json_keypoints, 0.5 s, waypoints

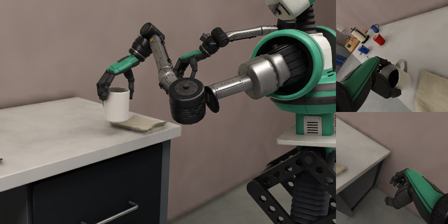R 535 -122 123, 9 25 -96, 100 -3 8, 42, tips 14 18 124, 21 76 125, 4 75 125, -13 76 121, -28 78 109. L 550 302 126, 0 0 -100, -72 -69 0, 74, tips 15 -6 125, 21 -98 126, 4 -94 125, -12 -94 122, -28 -94 107. Camera -249 1411 420, 47 -85 -24, -87 -49 4
{"right": {"points": [524.9, -152.5, 238.7, 504.4, -121.1, 120.6, 566.3, -122.8, 125.7], "thumb": [14.5, 18.2, 124.2], "index": [20.7, 75.5, 125.5], "middle": [3.9, 75.0, 125.5], "ring": [-12.5, 75.6, 121.5], "little": [-27.8, 77.8, 109.1]}, "left": {"points": [550.3, 301.9, 246.1, 516.0, 269.0, 126.2, 583.9, 334.6, 126.0], "thumb": [15.3, -6.4, 124.9], "index": [21.2, -97.7, 126.4], "middle": [4.3, -94.0, 125.4], "ring": [-12.1, -93.6, 121.9], "little": [-27.7, -94.3, 106.9]}}

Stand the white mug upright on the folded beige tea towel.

{"right": {"points": [524.4, -152.8, 239.1, 503.7, -121.3, 121.0, 566.1, -123.1, 126.2], "thumb": [14.7, 18.4, 124.2], "index": [20.7, 75.7, 125.5], "middle": [3.9, 75.2, 125.5], "ring": [-12.5, 76.4, 121.5], "little": [-27.7, 78.3, 109.1]}, "left": {"points": [541.4, 209.4, 248.4, 512.5, 181.8, 128.5, 569.3, 236.6, 128.2], "thumb": [16.2, -34.8, 121.0], "index": [21.0, -85.9, 128.1], "middle": [4.6, -82.5, 125.1], "ring": [-12.1, -93.4, 121.9]}}
